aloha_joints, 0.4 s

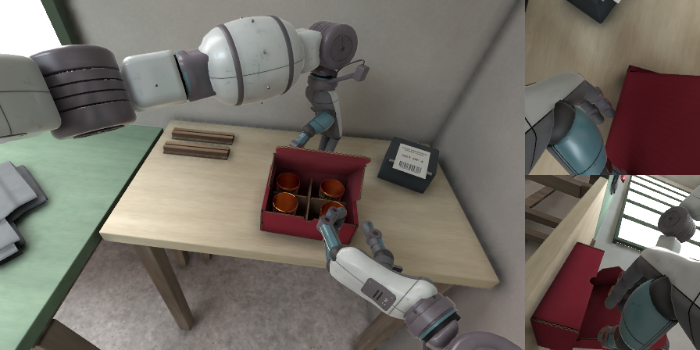R joints 4 28 7 122 96 -44 -140, 585 -225 114, 96 21 -21, -18 97 13, 31, tips 21 30 153, 30 80 156, 6 84 154. L joints 87 3 -64 55 66 -101 17, 735 -96 99, -68 27 -69, -56 42 72, 88, tips 20 -3 153, 30 -112 155, 6 -112 154. Torso joints 494. Base. Camera 251 -167 522, 67 24 -70, 37 -93 3
[1.515, 0.051, -1.117, 0.957, 1.160, -1.761, 0.289, 0.74, 0.020, -0.003, 0.153, 0.030, -0.112, 0.155, 0.006, -0.112, 0.154, 0.075, 0.486, 0.117, 2.125, 1.678, -0.764, -2.439, 0.26, 0.021, 0.030, 0.153, 0.030, 0.080, 0.156, 0.006, 0.084, 0.154, 0.494, 0.000, 0.000, 0.000]

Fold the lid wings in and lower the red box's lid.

[1.512, 0.052, -1.118, 0.958, 1.158, -1.758, 0.290, 0.73, 0.022, -0.005, 0.153, 0.030, -0.112, 0.155, 0.006, -0.112, 0.154, 0.002, 0.359, 0.223, 2.146, 1.986, -0.852, -2.563, 0.26, 0.021, 0.032, 0.153, 0.030, 0.083, 0.155, 0.006, 0.084, 0.154, 0.495, 0.000, 0.000, 0.000]
